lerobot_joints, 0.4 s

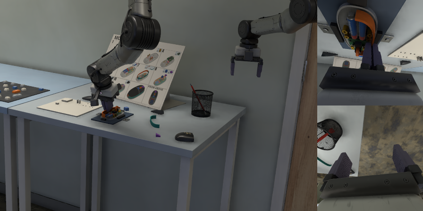R joints -57 7 2 133 5 -76 29, 54 -265 197, 0 0 -100, -43 -90 0, 94. L joints -31 2 10 93 33 -53 107, 196 258 39, 28 -30 -91, 74 68 1, 2. Torso joints 701. Base. Camera -1479 734 542, 89 -37 -27, -36 -93 6
{"right_j1.pos": -56.7, "right_j2.pos": 6.7, "right_j3.pos": 1.9, "right_j4.pos": 132.9, "right_j5.pos": 5.1, "right_j6.pos": -76.3, "right_j7.pos": 29.1, "right_grip.pos": 100, "left_j1.pos": -30.5, "left_j2.pos": 1.7, "left_j3.pos": 10.1, "left_j4.pos": 93.1, "left_j5.pos": 33.2, "left_j6.pos": -52.7, "left_j7.pos": 107.3, "left_grip.pos": 2, "t1.pos": 700.8, "forward.pos": 0.0, "left.pos": 0.0, "turn_left.pos": 0.0}

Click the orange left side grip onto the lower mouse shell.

{"right_j1.pos": -56.7, "right_j2.pos": 6.7, "right_j3.pos": 1.9, "right_j4.pos": 132.9, "right_j5.pos": 5.2, "right_j6.pos": -76.3, "right_j7.pos": 29.1, "right_grip.pos": 100, "left_j1.pos": -29.7, "left_j2.pos": 1.8, "left_j3.pos": 10.0, "left_j4.pos": 90.7, "left_j5.pos": 33.7, "left_j6.pos": -51.3, "left_j7.pos": 106.4, "left_grip.pos": 0, "t1.pos": 700.6, "forward.pos": 0.0, "left.pos": 0.0, "turn_left.pos": 0.0}
